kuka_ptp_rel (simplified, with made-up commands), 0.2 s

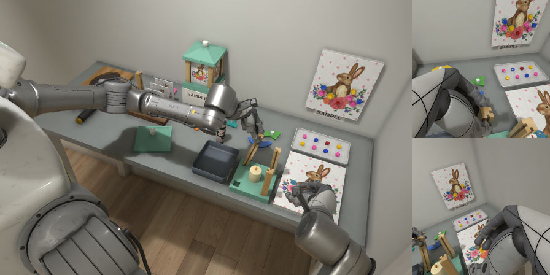R joints 6 39 20 112 -117 70 -139, 571 -328 209, 26 70 -67, 94 -34 0, 30, tips 15 27 134, 25 74 135, 6 74 135, -11 74 131. L joints 59 18 -61 89 28 -76 115, 720 -99 142, 8 -55 -83, -88 -43 20, 15, tips 16 -33 135, 25 -63 136, 7 -65 135, -11 -46 60. Torso joints 798. Base. Camera 38 -484 892, 52 48 -71, 69 -72 3

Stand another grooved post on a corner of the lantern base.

R: PTP_REL {A1 -0.01, A2 0.00, A3 0.01, A4 -0.06, A5 0.03, A6 -0.02, A7 -0.05}
L: PTP_REL {A1 -1.57, A2 0.73, A3 -0.32, A4 2.08, A5 -3.25, A6 0.88, A7 1.30}
L: GRIP(0.3)
